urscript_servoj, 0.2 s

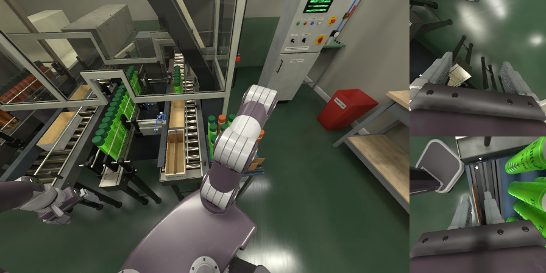R joints 76 20 43 105 33 26 21, 176 -434 179, 19 22 -96, 78 -63 1, 28. L joints 4 16 18 109 0 37 -4, 411 213 309, 0 0 -100, 0 100 0, 94. Torso joints 843. Base. Head -45 52. Camera -5 -54 907, 44 -43 -79, -71 -71 0
servoj([1.3261, 0.3528, 0.7497, 1.8286, 0.5736, 0.4473, 0.3749]) # right
rq_move(180) # right
servoj([0.0725, 0.2757, 0.3110, 1.9034, 0.0021, 0.6532, -0.0743]) # left
rq_move(0) # left
set_torso([0.843])
set_base([0.000, 0.000, 0.0000])
set_head([-0.7846, 0.9070])

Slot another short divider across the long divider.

servoj([1.4581, 0.4511, 0.7076, 1.7496, 0.4456, 0.4711, 0.3736]) # right
servoj([0.0719, 0.2752, 0.3112, 1.9040, 0.0004, 0.6523, -0.0723]) # left
set_base([0.000, 0.000, 0.0005])
